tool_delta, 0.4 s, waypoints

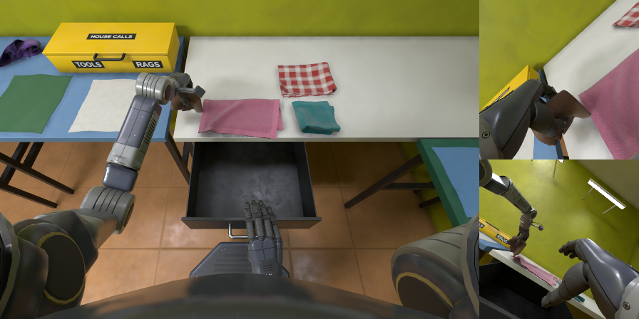R 29 568 120, -14 47 87, -7 -88 46, 96, tips 15 -10 123, 21 102 125, 4 104 125, -13 104 122, -28 102 103. L -180 575 549, 2 98 17, -9 17 -98, 24, tips 16 -27 124, 21 -65 125, 4 -65 126, -13 -60 122, -27 -61 109. Base. Head 0 62. Camera 1445, 0 88 47, 100 0 0

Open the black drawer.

R470515528508498500457t500525501i500475500m500479500r500479500l501488506 L522541472504500501497t500498500i500501499m500500500r500501500l500500500 B500500500 E500500
